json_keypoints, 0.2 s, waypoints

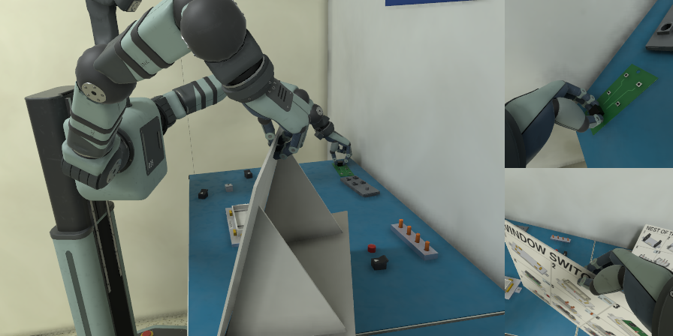R 486 -439 346, -21 54 -82, 97 0 -25, 0, tips 13 33 104, 19 43 105, 3 43 105, -10 42 103. L 658 384 16, 0 0 -100, -98 -18 0, 13, tips 13 -23 104, 20 -49 106, 6 -49 105, -8 -34 50. Base. Camera 518 -1004 517, -12 93 -35, 99 10 -6
{"right": {"points": [511.3, -503.7, 443.6, 476.4, -439.0, 348.3, 495.8, -439.1, 343.2], "thumb": [12.9, 32.9, 103.9], "index": [18.9, 42.8, 105.0], "middle": [2.8, 42.6, 105.3], "ring": [-10.5, 41.8, 103.1]}, "left": {"points": [658.4, 384.4, 135.9, 642.1, 381.1, 15.9, 674.7, 387.0, 15.9], "thumb": [12.6, -23.3, 104.4], "index": [20.4, -48.6, 105.7], "middle": [5.7, -49.5, 105.1], "ring": [-8.2, -34.2, 50.4]}, "base": [0.0, 0.0, 0.000]}

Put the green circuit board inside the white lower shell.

{"right": {"points": [511.3, -503.5, 444.2, 476.1, -438.7, 348.9, 496.0, -438.8, 343.7], "thumb": [15.5, 60.5, 89.1], "index": [15.6, 26.8, 96.9], "middle": [3.7, 36.4, 102.1], "ring": [-9.7, 38.4, 100.7]}, "left": {"points": [658.5, 384.6, 150.2, 648.4, 382.5, 30.2, 668.5, 386.1, 30.2], "thumb": [14.3, -38.4, 99.8], "index": [18.5, -40.9, 102.8], "middle": [4.8, -43.3, 102.3], "ring": [-8.2, -34.2, 49.6]}}
